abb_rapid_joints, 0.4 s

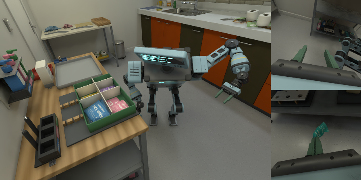R joints -8 22 -21 110 -64 -51 -73, 219 -324 186, 57 -41 -71, -58 -81 0, 2. L joints 102 131 -71 136 -17 47 -89, 374 370 637, 42 -71 -57, -85 -52 2, 59. Torso joints 12. Base. Camera 1217 -92 1352, -80 -13 -59, -10 99 -9
T_ROB_R: MoveAbsJ [-7.5,22.1,-20.8,110.3,-64.1,-50.8,-73.1], vmax, fine, tool0;
T_ROB_R: g_MoveTo 1.9;
T_ROB_L: MoveAbsJ [101.6,131.2,-71.0,136.0,-17.4,47.1,-88.6], vmax, fine, tool0;
T_ROB_L: g_MoveTo 59.4;
Set_torso [12.0];
Set_base [0.0,0.0,0.0];

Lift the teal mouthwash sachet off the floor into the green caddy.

T_ROB_R: MoveAbsJ [-8.6,22.2,-20.8,111.4,-64.9,-51.2,-73.0], vmax, fine, tool0;
T_ROB_R: g_MoveTo 0.8;
Set_base [0.1,0.0,0.0];
